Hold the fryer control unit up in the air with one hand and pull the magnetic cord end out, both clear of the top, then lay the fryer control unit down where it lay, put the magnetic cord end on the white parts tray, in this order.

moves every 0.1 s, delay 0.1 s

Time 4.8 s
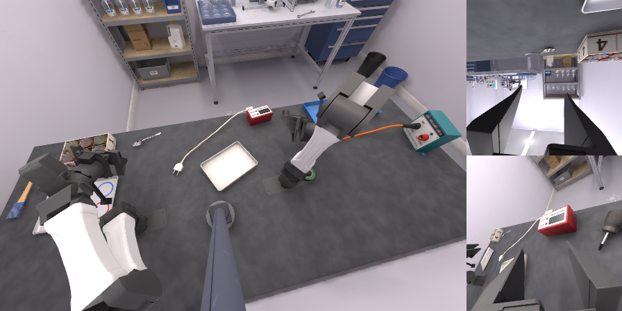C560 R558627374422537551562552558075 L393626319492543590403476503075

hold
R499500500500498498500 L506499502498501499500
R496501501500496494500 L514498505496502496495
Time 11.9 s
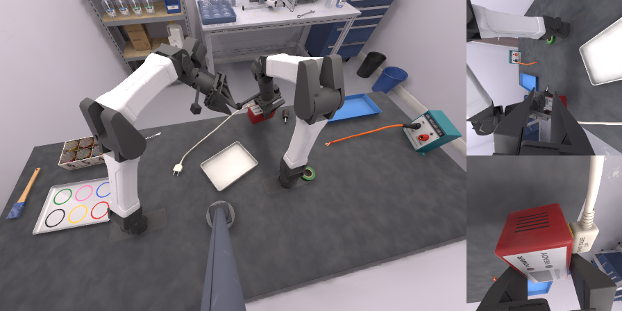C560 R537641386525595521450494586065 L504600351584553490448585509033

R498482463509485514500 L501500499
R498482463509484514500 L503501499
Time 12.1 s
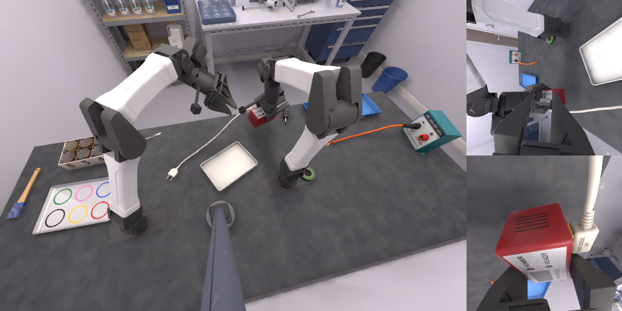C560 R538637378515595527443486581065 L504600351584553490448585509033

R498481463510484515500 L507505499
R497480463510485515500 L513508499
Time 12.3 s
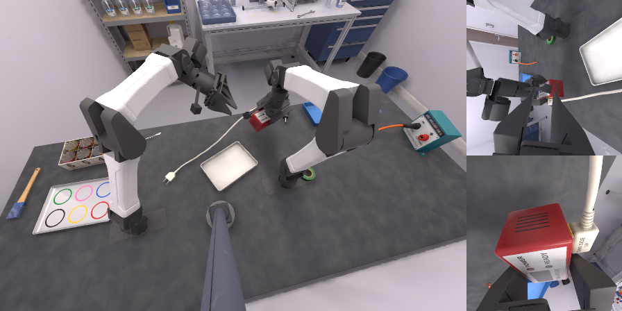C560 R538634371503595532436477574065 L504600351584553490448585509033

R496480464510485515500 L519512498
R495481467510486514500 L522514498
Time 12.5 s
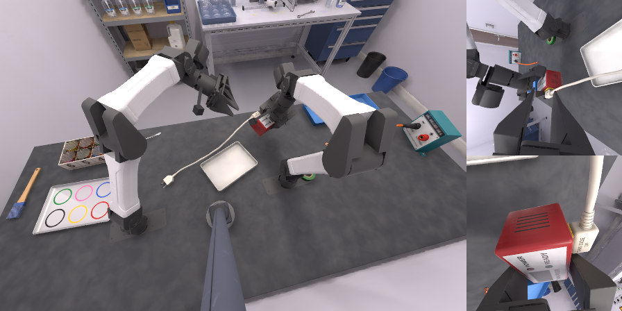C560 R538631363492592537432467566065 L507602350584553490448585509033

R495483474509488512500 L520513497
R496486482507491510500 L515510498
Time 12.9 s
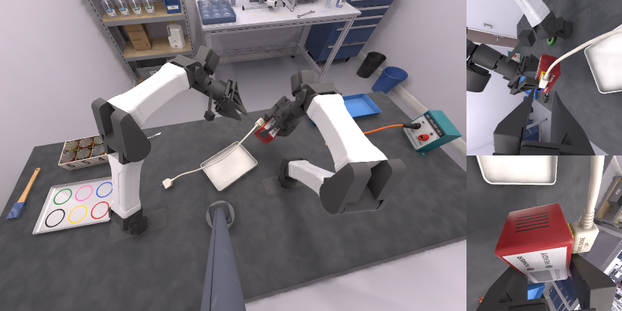C560 R538627353475587542429454553065 L514606350584553490448585509033

hold
R496496503
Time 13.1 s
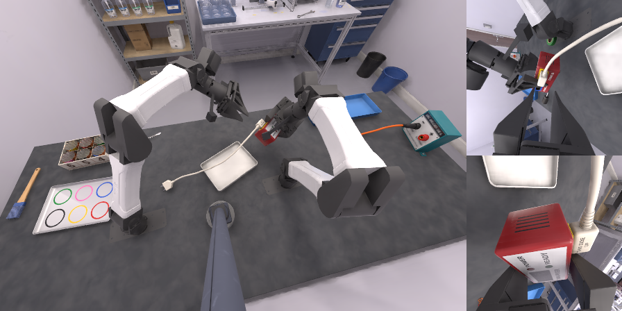C560 R538626352475587542429454553065 L514606349584553490448585509033

hold
hold
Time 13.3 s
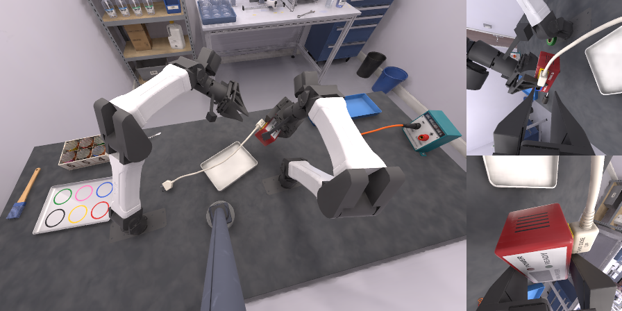C560 R538626352475587542429454553065 L514606349584553490448585509033

L507504501500501500500
L514508502500503500500
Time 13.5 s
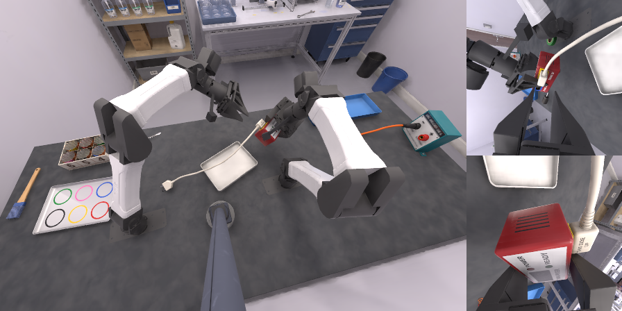C560 R538626352475587542429454553065 L515606349584553489448585509033

L520510503501504499500
L524511502501505499500
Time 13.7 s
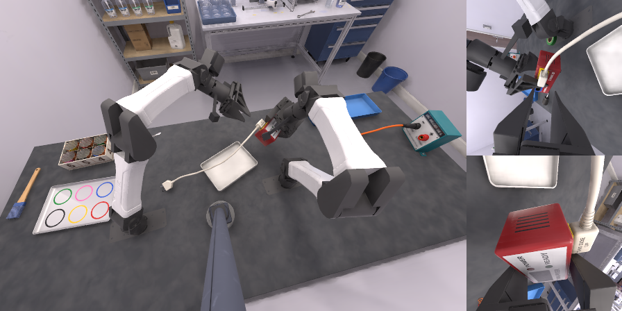C560 R538626352475587542429454553065 L518608350584553488449585511033

L525513499
L523514497500502500500
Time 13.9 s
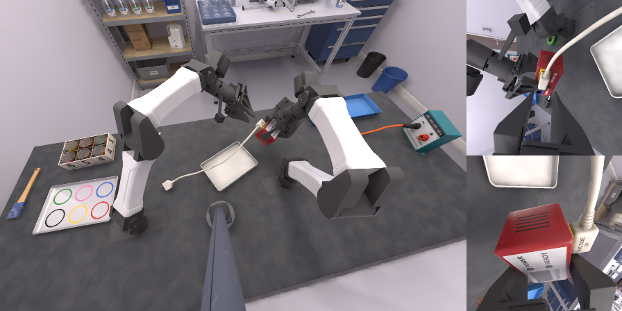C560 R538626352475587542429454553065 L523610350584552486449585513033

L519513497500501500500
L516510497
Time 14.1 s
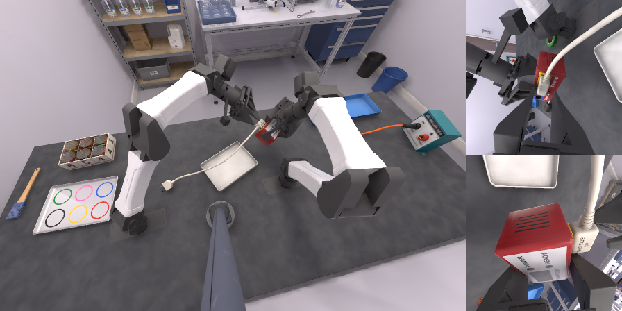C560 R538626352475587542429454553065 L527613350584552485449585513033

L510506498
hold
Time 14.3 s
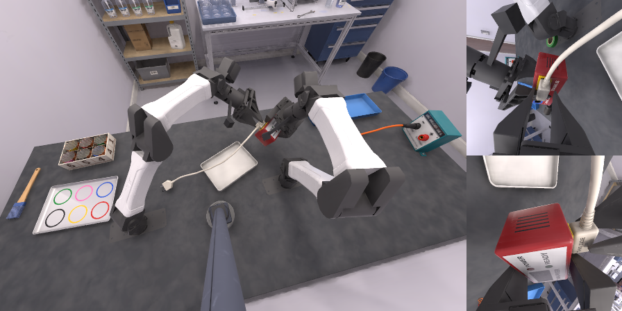C560 R538626352475587542429454553065 L529614349584552485450585513033

hold
L500501501500500500497
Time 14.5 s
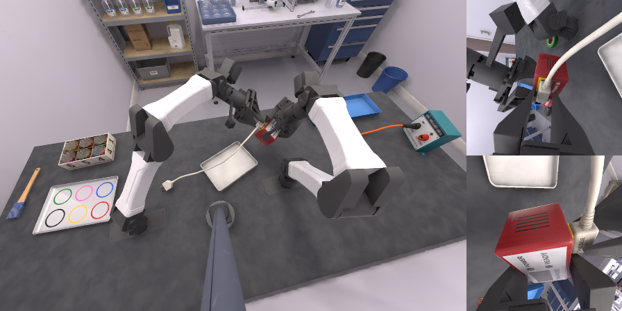C560 R538626352475587542429454553065 L529614349584552485450585513033

L500501501500500500497
L501501500500500500497
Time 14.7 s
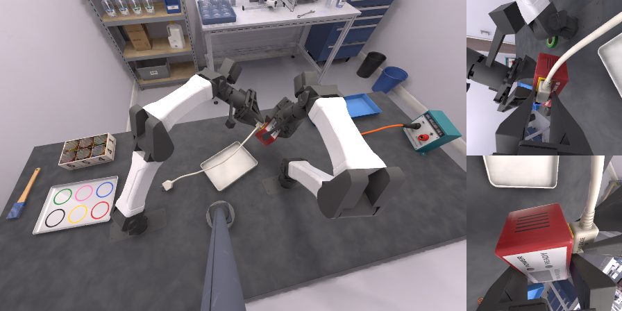C560 R538626352475587542429454553065 L529614349584552485450585513030

hold
L500501501500500500497
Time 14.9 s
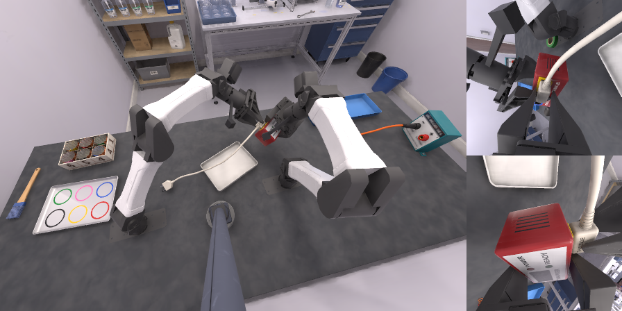C560 R538626352475587542429454553065 L529614349584552485450585513027

hold
L500500500500500500497
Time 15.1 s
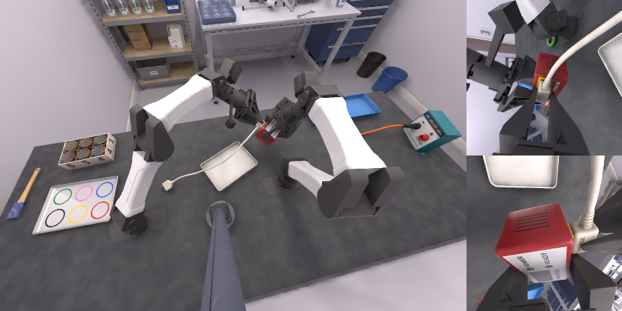C560 R538626352475587542429454553065 L529614349584552485450585513024

hold
L500501499500500500497
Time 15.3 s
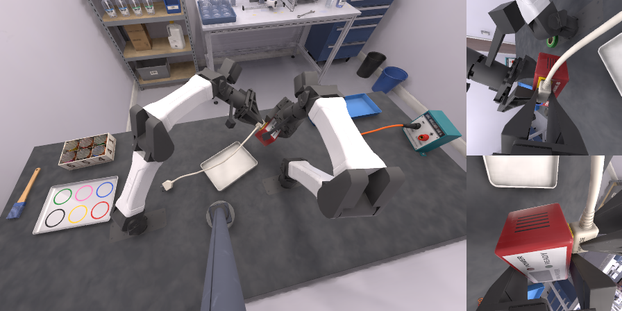C560 R538626352475587542429454553065 L529614349584552485450585513021

hold
L499504500500500502497
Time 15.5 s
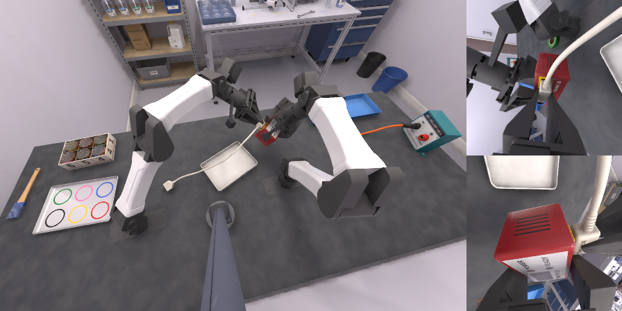C560 R537626352474587541428454553065 L530613349585551485451586513019

L499504500500500502500
L498503501500500501497
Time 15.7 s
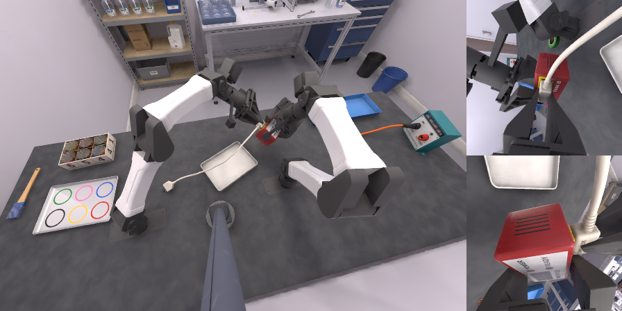C560 R537626352474587541428454553065 L530613349584551484450586513018

L499503500500500501497
L499504500500500501497
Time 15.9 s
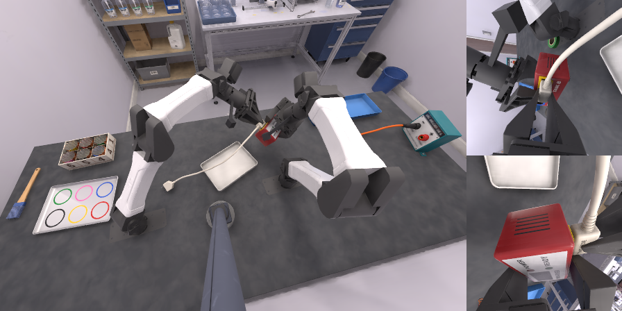C560 R538627352475587541428454553065 L530613349585551484451586513018

L498503501501500501497
L499504500501500501497
L499504500501500502497
L498504500501500502497
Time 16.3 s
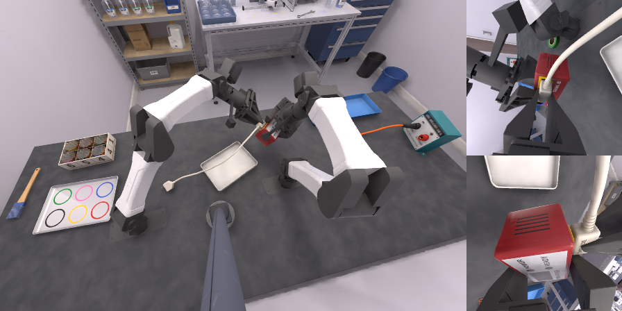C560 R538627352475587541428454553065 L530614349585551484451586513018

L498503501501500501497
L499503500500500501497
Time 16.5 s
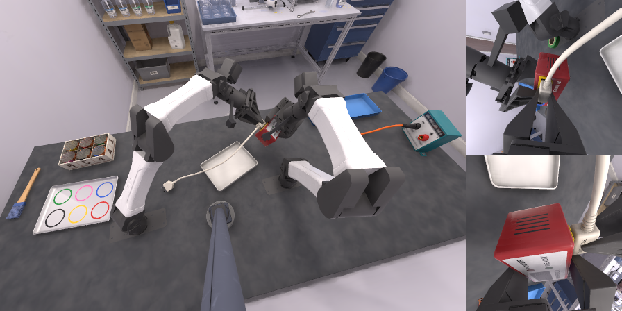C560 R538627352475587541428454553065 L530613349585551485451586513018

L499503500500500502497
L498503500500500502497
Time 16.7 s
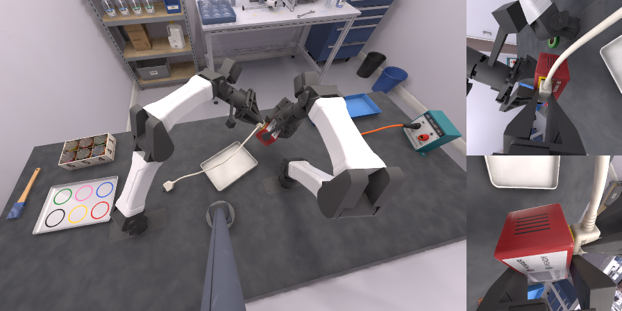C560 R538627352475587541428454553065 L530614349585551484451586513018

L498503500501500501497
L499503500500500501497
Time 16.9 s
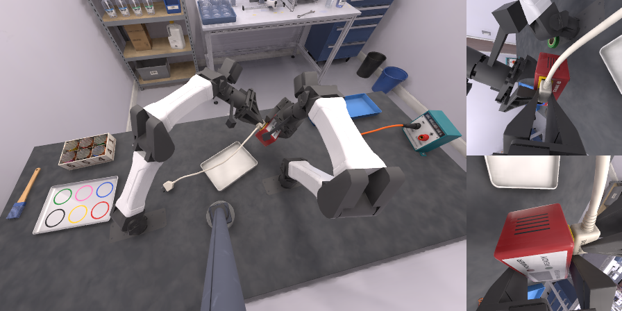C560 R538627352475587541428454553065 L530614349584551485450586513018

L499503500500500501497
L499503500500500501497
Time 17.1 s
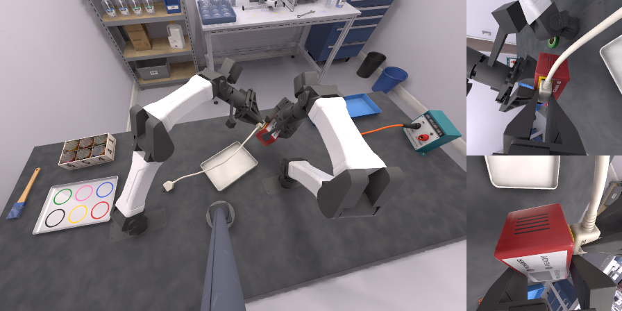C560 R538627352475587541428454553065 L530614349584551484450586513018

L498503501500500501497
L499503500500500501497
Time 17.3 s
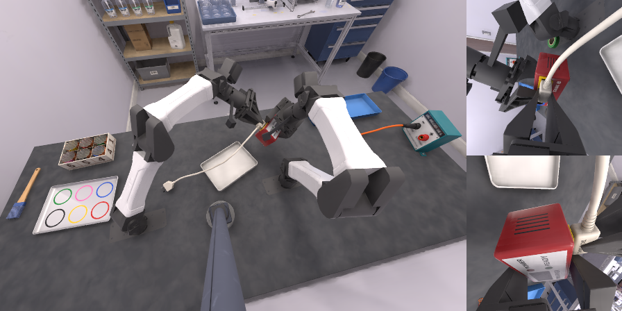C560 R538627352475587541428454553065 L530614349585551484450586513018

L499503500501500501497
R497497503502499502500 L498502502501500501497
R500499501501499501500 L498501504501499501497
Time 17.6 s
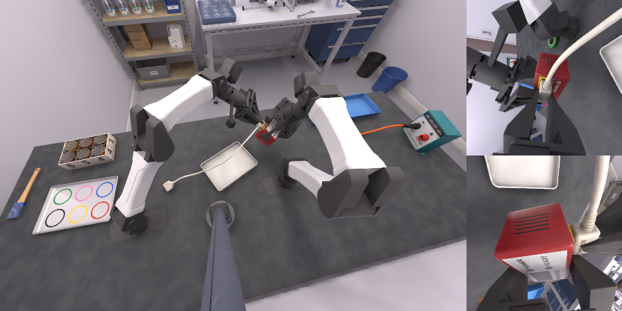C560 R538627352475587541428454553065 L530614349585551485451586513018

R503502497500499500500 L497500505502499501497
R506505493499498498500 L496498507503499501497
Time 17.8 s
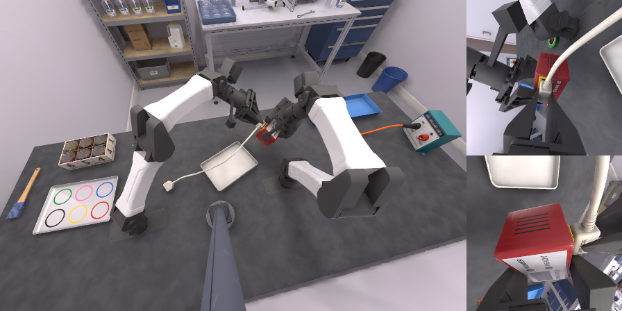C560 R538627352475588541428455553065 L530614350584551485450586513018

R507507491498498498500 L494496509502499500497
R506506492498499499500 L493494510502499500500
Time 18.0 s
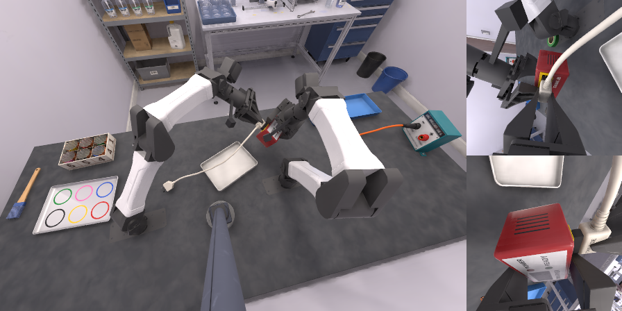C560 R540628350477589540427457553065 L529613351584552486450585514018

R504503496 L492495508501499500497
R502501499 L493495505500500500497
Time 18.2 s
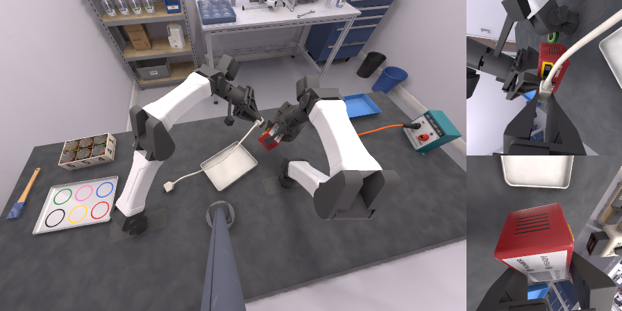C560 R542630348478590537426460554065 L527612353584552488450585515018

L496497503499500500497
L499498501499500500497
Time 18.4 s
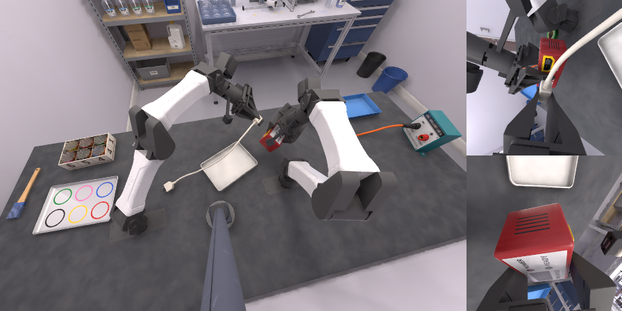C560 R542631347479590537426460554065 L526612354584553488449585515018

L500499500500500499497
L500499500500500499497
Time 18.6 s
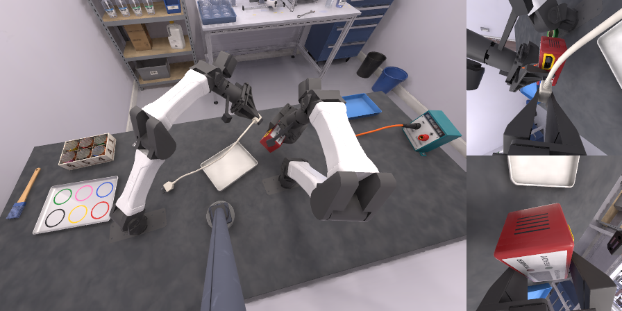C560 R542631347479590537426460554065 L526611354584553488449585515018

L500499499499500500497
L500498499499500500497
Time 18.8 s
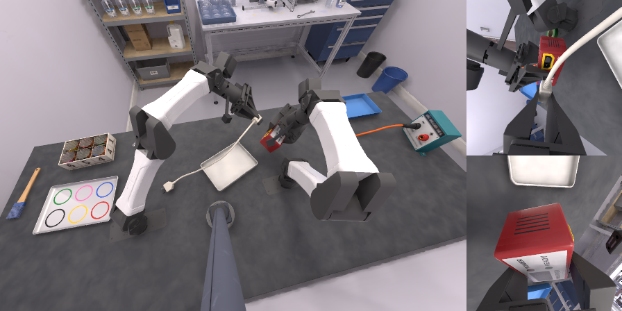C560 R542631347479590537426460554065 L526612354584552488449585515018

L500499499499500500497
L500499499500500499497
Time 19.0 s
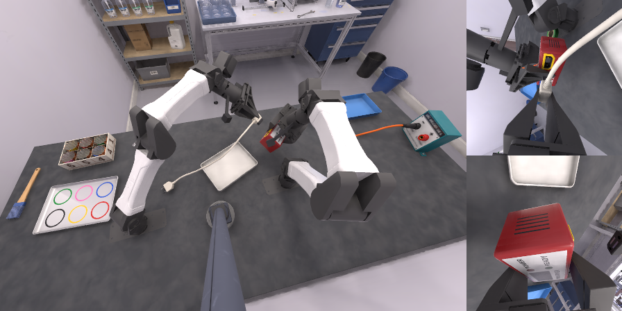C560 R542631347479590537426460554065 L526611354584553488449585515018

L500499499500500499497
L500499500499500500497
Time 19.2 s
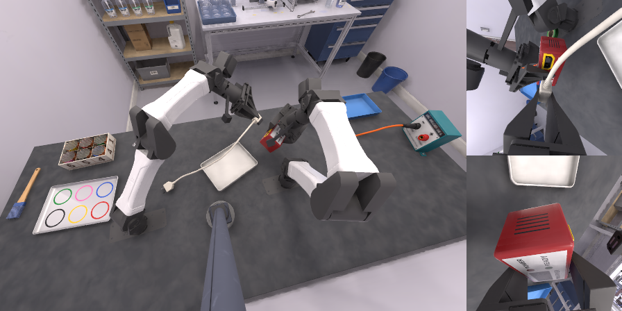C560 R542631347479590537426460554065 L526612354584552488450585515018

L500498500499500500497
L500498499499500500497
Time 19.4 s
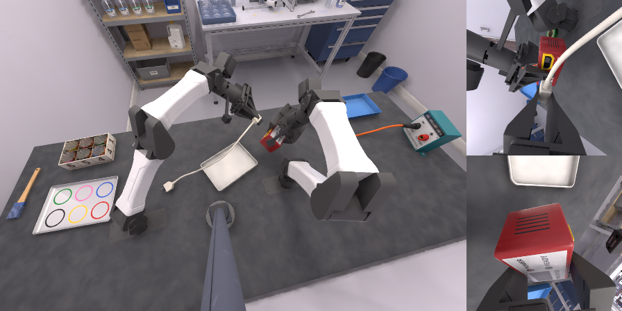C560 R542631347479590537426460554065 L526611354584552488449585515018

L500499499499500500497
L500499499499500500497
